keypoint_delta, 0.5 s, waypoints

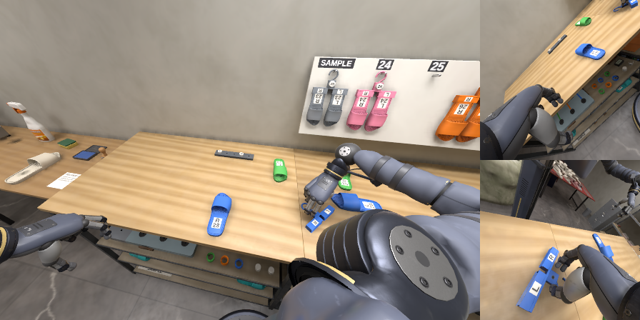R 274 512 333, 0 100 0, -80 0 -60, 34, tips 15 22 124, 23 71 126, 6 71 125, -10 42 57, -22 42 51. L -363 409 158, 0 100 0, -38 0 -92, 61, tips 15 -9 124, 24 -84 125, 6 -85 125, -10 -40 66, -22 -39 60. Base. Head -38 40. Camera 542, 0 64 77, 100 0 0

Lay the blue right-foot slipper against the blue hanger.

R427441498494502542503498447t500483500i500518500m500518500r500498507l500499507 L500500500502500504498500496t500499500i501501500m500500500r500500500l500499500 B500500500
